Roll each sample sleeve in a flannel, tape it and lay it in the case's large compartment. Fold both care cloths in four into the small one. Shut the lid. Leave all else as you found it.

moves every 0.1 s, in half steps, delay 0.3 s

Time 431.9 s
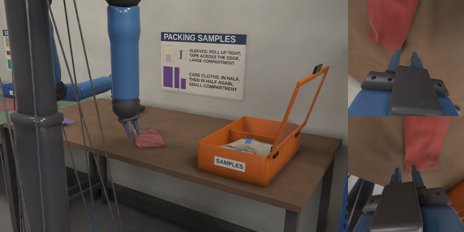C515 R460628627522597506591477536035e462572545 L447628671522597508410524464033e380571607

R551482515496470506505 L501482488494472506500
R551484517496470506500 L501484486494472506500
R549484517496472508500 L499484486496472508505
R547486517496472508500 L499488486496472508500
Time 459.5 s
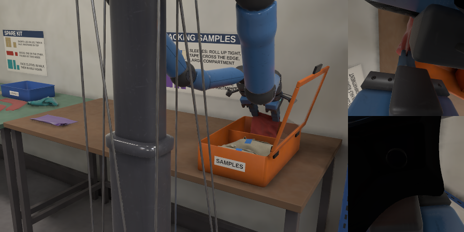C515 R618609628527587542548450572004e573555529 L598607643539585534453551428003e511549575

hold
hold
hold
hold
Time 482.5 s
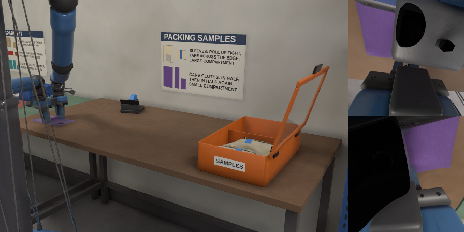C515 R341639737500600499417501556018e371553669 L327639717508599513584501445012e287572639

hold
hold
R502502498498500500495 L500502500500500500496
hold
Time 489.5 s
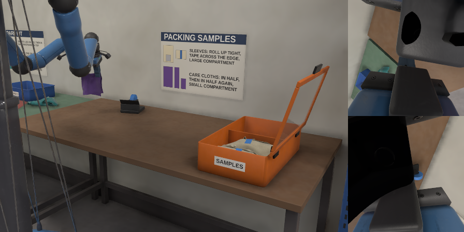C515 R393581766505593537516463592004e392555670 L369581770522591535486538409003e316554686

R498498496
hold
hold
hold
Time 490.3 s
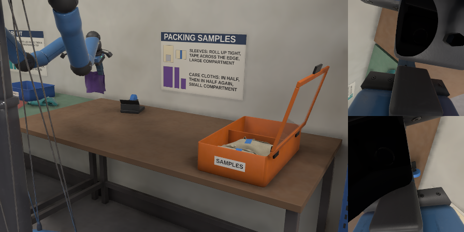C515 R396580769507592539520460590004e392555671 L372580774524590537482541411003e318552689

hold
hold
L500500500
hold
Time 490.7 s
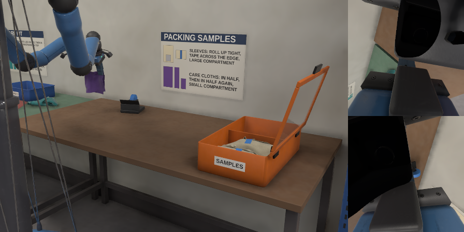C515 R396580769506592539520461590004e392555671 L372580774524590537482541411003e318552689

hold
B499498499
B499494498
B498489498
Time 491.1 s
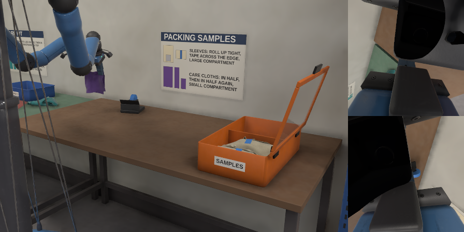C515 R396580769506592539520461590004e392555671 L372580774524590537482541411003e318552689

B497486497
B495482495
B495479494
B494476494
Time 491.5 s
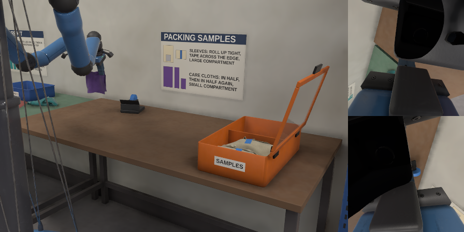C515 R398580768507592539521461590004e395555670 L374580773524590537481541411003e320552688

B494473493
B493469491
B492466491
B491463490
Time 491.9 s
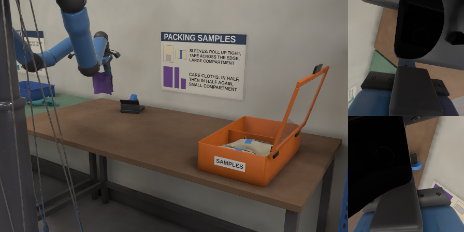C515 R410580762507592539522461589004e404555665 L386580768524590536480541411003e330552684

B490460489
B489457489
B489455488
B489453487
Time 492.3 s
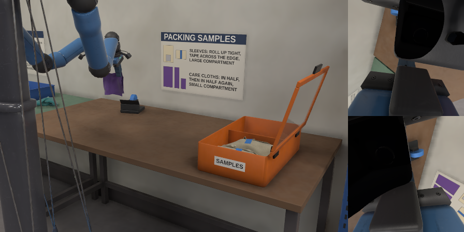C515 R428580754509592539525461589004e420555656 L404580760525590535477541412003e346552677

B488452487
B488449487
B487447486
B487446485
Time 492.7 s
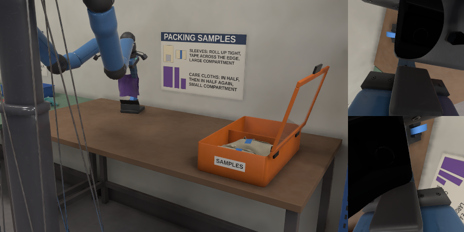C515 R452580741510592538528460587004e440555644 L429580748527590535474541413003e367552668

B486445485
B486444485
B486444485
B486443485
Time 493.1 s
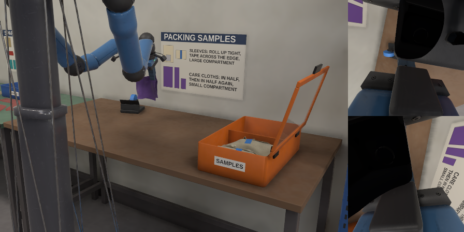C515 R479580725512592538532461586004e463555629 L456580734528590533470541414003e391552656

B486443485
B486443485
B486443485
B486444485
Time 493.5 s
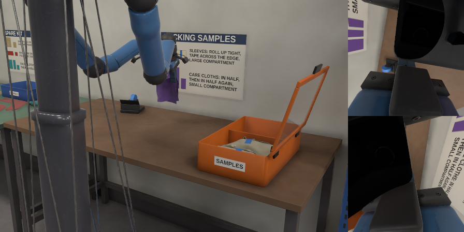C515 R507580706513592537536460585004e487555611 L485580716530590532466541415003e416552641

B487445485
B487446485
B487447486
B487448486
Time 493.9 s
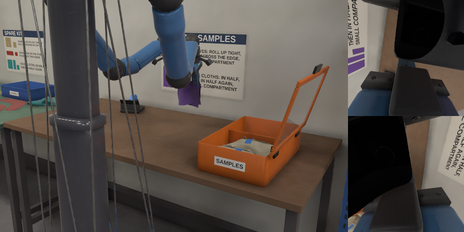C515 R535580686515592537540461583004e510555592 L514580697531590531462541417003e441552626

B488450487
B488452487
B489454488
B490457488
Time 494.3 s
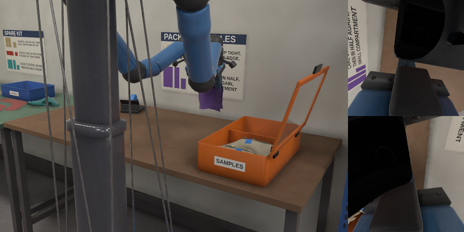C515 R561580667517592536543461581004e531555573 L539580678532590529459541419003e464552610

B490460489
B491462490
B492464491
B492468491
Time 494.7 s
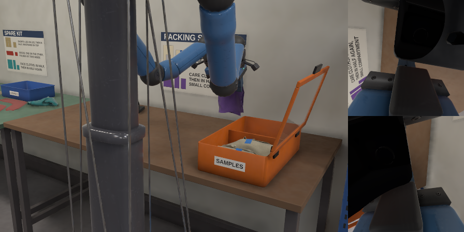C515 R582580648518592535547460579004e549555557 L561580661534590528455541421003e483552596

B493471492
B494474493
B495478494
B495482495
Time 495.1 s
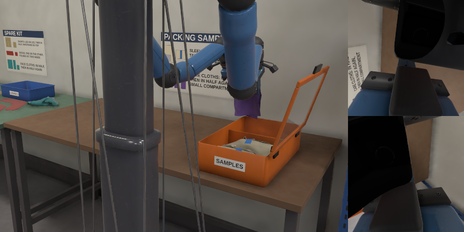C515 R598580634519592535549460578004e562555543 L577580647534590527453541422003e497552584

B496485496
B497488497
B499492498
hold
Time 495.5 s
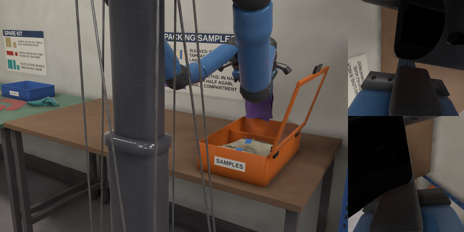C515 R608580624520592534550460577004e570555534 L587580637535590526452541423003e506552576

hold
hold
hold
hold
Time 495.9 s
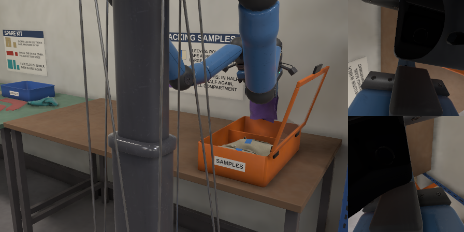C515 R611580620520592534551460576004e573555531 L591580634535590526451541423003e509552574

hold
hold
hold
hold
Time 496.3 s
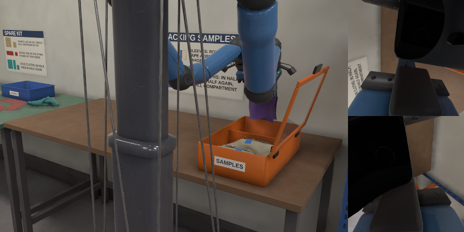C515 R610580621520592534551461577004e573555531 L590580635535590526451541423003e509552574

hold
hold
hold
hold
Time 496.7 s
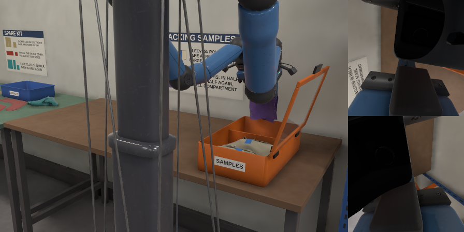C515 R611580621520592534551460576004e573555531 L591580634535590526451541423003e509552574

hold
R504516498 L504516498
R506532496 L506532496
R506536496502502498500 L506536496502502498500
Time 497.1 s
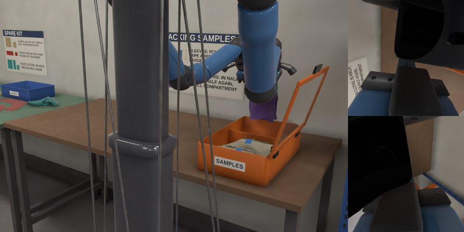C515 R611580621520592534551460577004e573555531 L591580635535590526451541423003e509552574

R506534498 L506534498
R504534498 L506534500
R506532500502500498500 L506532502502500500500
R507532508504500498500 L507532508504500498500
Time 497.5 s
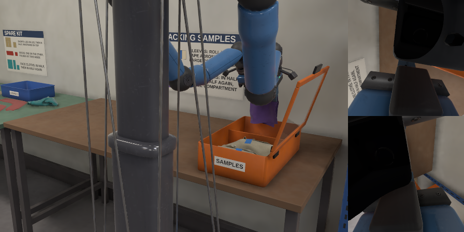C515 R612585621521592534551460576004e573556529 L592585634536590526451542424003e509553573

R511532517504500498500 L511530517506500496500
R517528523506502496500 L514530525506500496500
R518528527506502496500 L518528529504500496500
R516528527506500496500 L516526527504500496500
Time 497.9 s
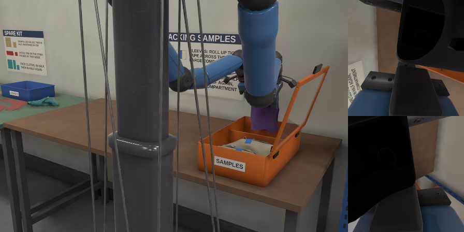C515 R613593621521591536551458575004e572557528 L593593635536589527451543424003e508553572

R515526521506500496500 L511528521506500496500
R509526511504500496500 L507526512506500496500
R504524502504500496500 L502522504
R496518496502500498500 L496518496
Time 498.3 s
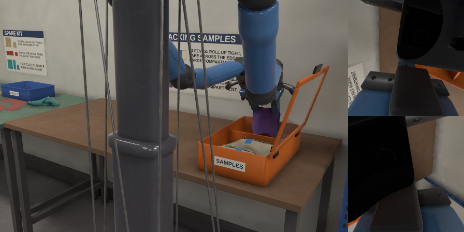C515 R617600627524589539550454573004e574555530 L597600641539587531452547426003e510551575

R493514490 L493516490
R489510483 L489512485
R487510479498500502500 L487508479
R485510477 L484510475500500502500
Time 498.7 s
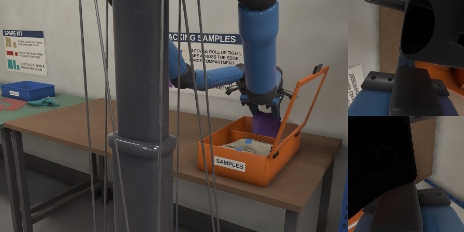C515 R618605628525587542549451572004e574555530 L598605642540586533453550427003e510551575

R484512475 L483512477498500502500
R483516477496500502500 L483516477496502504500
R485520477494500504500 L485520477494502504500
R485522477494500506500 L485526477492500505500
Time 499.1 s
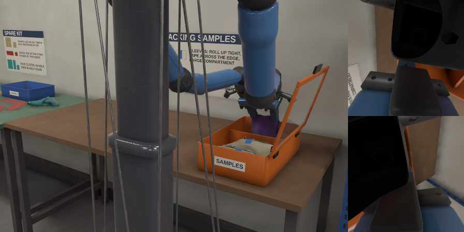C515 R615608624525588541549452573004e572558526 L595608638540586533453550427003e507554571

R485524477492500505500 L485524479494500506500
R491516485 L491514485496500504500
hold
hold
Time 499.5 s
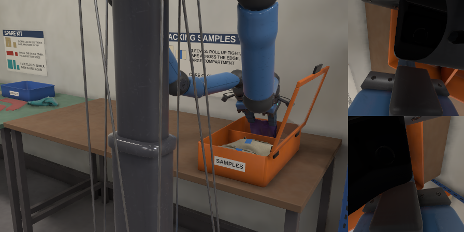C515 R612612619522590538550456575004e570560522 L592612633538588528451545425003e505557569

hold
R496494494502502500500 L494496494502500498500
R491490485504502498500 L491492487504500498500
R489492481 L489492483504500498500
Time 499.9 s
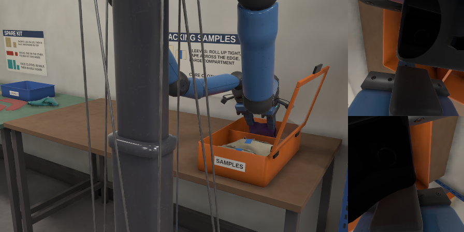C515 R610614617521591535551459576004e570561522 L591614631536589527451543424003e505557569

R489496481502500498500 L487492481504500498500
R489500483500500500500 L487498481500500500500
R487504481496500502500 L487506483496500502500
R487510481494500504500 L489510483494500504500
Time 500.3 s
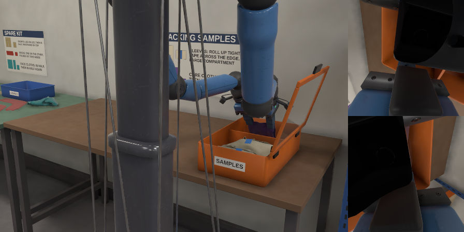C515 R609613615522590537551457574004e568563518 L589613628537588529451545425003e502559566

R489514481496500504500 L489512483494500504500
R493508488498500502500 L491508487
hold
hold
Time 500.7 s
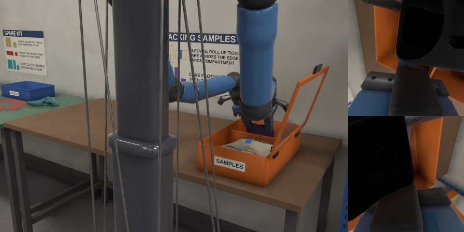C515 R606614610521591535551460576004e567564515 L586614624536590526451542424003e499561564

hold
hold
hold
R497510492496500504500 L495510492496500504500
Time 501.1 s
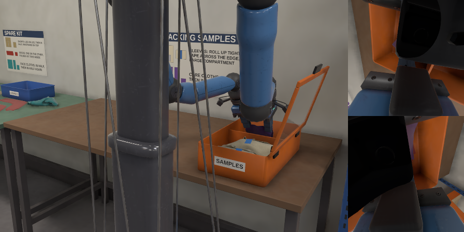C515 R605615609520592534551460576004e566565514 L585615623536590526451541423003e498562563

R491520485492500505500 L491520485494500506500
R489524483490500505500 L489524483492500507500
R489524485490500507500 L489526485490500507500
R491526487487500509500 L491526487488500507500
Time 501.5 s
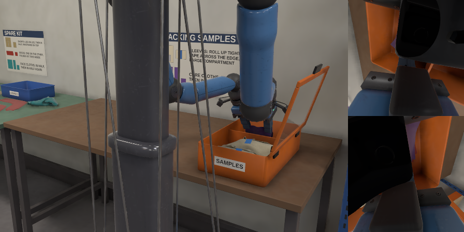C515 R605617608519593532552463577004e566565514 L585617622534591524450539423003e498562563

R493528488485500509500 L491528487485502509500
R493528488485500509500 L493528490485502511500
R495526492485500509500 L495526492485500509500
R496520494488502507500 L496522494488500507500
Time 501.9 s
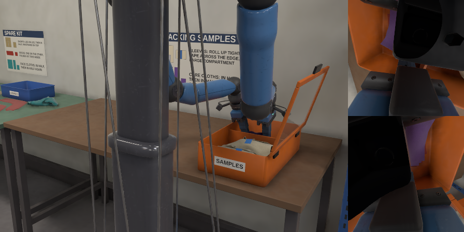C515 R602622605513596524554473580004e567564516 L582622619529594516448529420003e499561564

R496516494492502505500 L496516496492500505500
R496516496494500506500 L496514498494500506500
R498514498492500505500 L496514498494500506500
R500510498492500505500 L498512498492500505500
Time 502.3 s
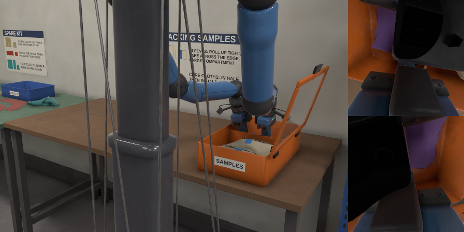C515 R601628604508599514556484582004e569562520 L581628617523597506446518418003e503558568

R498508496494500506500 L500508498492500505500
R498504498 L498504498
R500502500498500500500
hold
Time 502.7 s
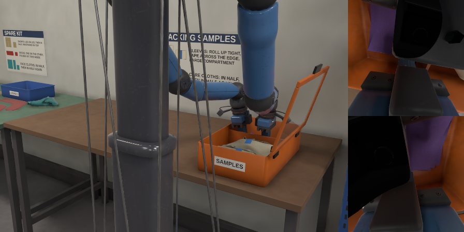C515 R601631603503600508556491582004e571559524 L581631617519598500446511417003e506555570

L500498500
hold
hold
hold
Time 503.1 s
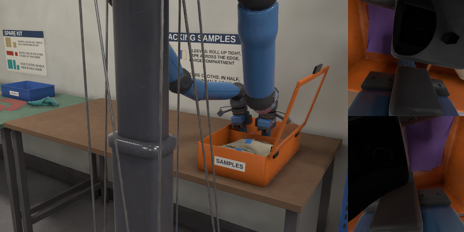C515 R601632603503600507556492582004e571559525 L581631616518598499446509417003e507555571

hold
hold
hold
hold
R500500498498500502510 L500500500498500500510
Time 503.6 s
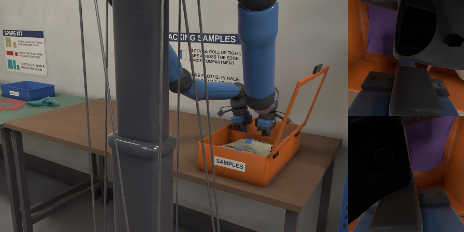C515 R601632603503600507556492582004e571559525 L581631616518598499446509417003e507554571

R500500498498500502506 L500500500498500502506
R500498500498500502500 L498500500498500502500
R500500500498500502504 L498500498498500502500
R500500500498500502497 L498500498498500502504
R498498498498500502504 L500500498496500502500
